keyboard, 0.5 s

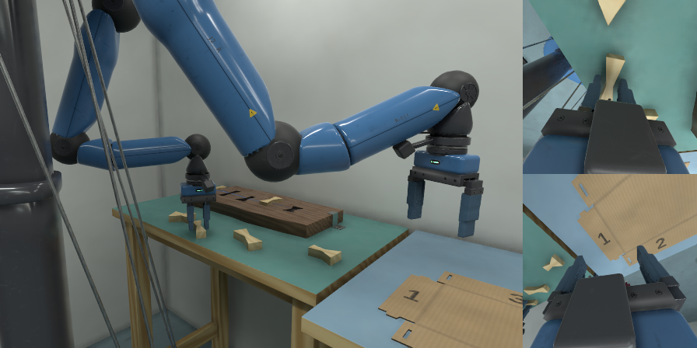R 322 193 595, 0 100 0, 43 0 -90, 94. L -177 328 943, 0 100 0, 95 0 31, 33. Base. Camera 352, 0 18 98, 100 -1 0

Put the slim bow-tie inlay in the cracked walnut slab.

L> x33
